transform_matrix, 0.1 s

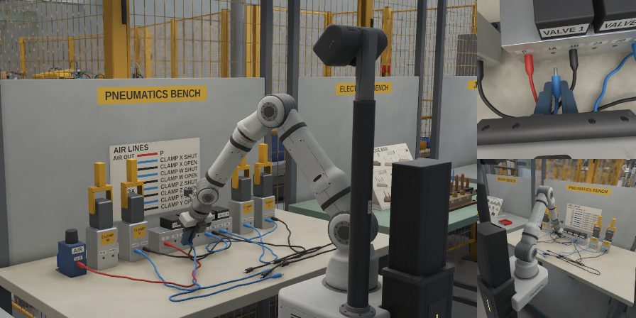R 664 129 55, 52 0 -85, 1 -100 1, 12. Base. Camera -955 1321 633, 74 -65 -15, -66 -75 0
matrix: 0.855 0.005 0.519 0.664 0.008 -1.000 -0.003 0.129 0.519 0.006 -0.855 0.055; gripper: 0.012
base: 0.000 0.000 0.000

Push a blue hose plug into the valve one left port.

matrix: 0.853 0.026 0.521 0.679 0.025 -1.000 0.009 0.128 0.521 0.005 -0.853 0.048; gripper: 0.000
